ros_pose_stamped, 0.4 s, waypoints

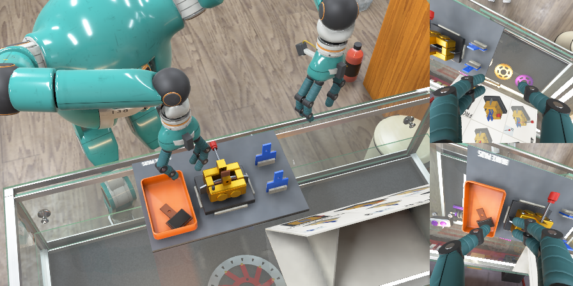R 509 -44 123, 11 0 -99, -1 100 0, 37, tips 0 -27 145, 12 27 146, -12 26 147. L 569 270 180, 14 -14 -98, -7 99 -15, 56, tips 0 37 146, 12 -36 147, -12 -36 147. Camera 1065 -325 1054, -50 32 -81, 55 83 -1
right_pose: {position: {x: 0.5094, y: -0.0445, z: 0.1231}, orientation: {x: -0.007, y: 0.998, z: -0.002, w: 0.057}}
right_gripper: {position: 0.0368}
right_thumb: {thumb_x: 0.0000, thumb_y: -0.0275, thumb_z: 0.1453}
right_index: {index_x: 0.0115, index_y: 0.0268, index_z: 0.1464}
right_middle: {middle_x: -0.0115, middle_y: 0.0260, middle_z: 0.1466}
left_pose: {position: {x: 0.5694, y: 0.2698, z: 0.1798}, orientation: {x: -0.042, y: 0.994, z: -0.073, w: 0.069}}
left_gripper: {position: 0.0556}
left_thumb: {thumb_x: 0.0000, thumb_y: 0.0371, thumb_z: 0.1456}
left_index: {index_x: 0.0115, index_y: -0.0356, index_z: 0.1466}
left_middle: {middle_x: -0.0115, middle_y: -0.0356, middle_z: 0.1466}

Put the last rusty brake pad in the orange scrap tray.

right_pose: {position: {x: 0.5529, y: 0.0253, z: 0.1329}, orientation: {x: -0.010, y: 0.995, z: 0.065, w: -0.072}}
right_gripper: {position: 0.0371}
right_thumb: {thumb_x: 0.0000, thumb_y: -0.0276, thumb_z: 0.1453}
right_index: {index_x: 0.0115, index_y: 0.0264, index_z: 0.1465}
right_middle: {middle_x: -0.0115, middle_y: 0.0265, middle_z: 0.1462}
left_pose: {position: {x: 0.5697, y: 0.2699, z: 0.1796}, orientation: {x: -0.042, y: 0.994, z: -0.073, w: 0.069}}
left_gripper: {position: 0.0558}
left_thumb: {thumb_x: 0.0000, thumb_y: 0.0374, thumb_z: 0.1457}
left_index: {index_x: 0.0115, index_y: -0.0357, index_z: 0.1465}
left_middle: {middle_x: -0.0115, middle_y: -0.0357, middle_z: 0.1465}
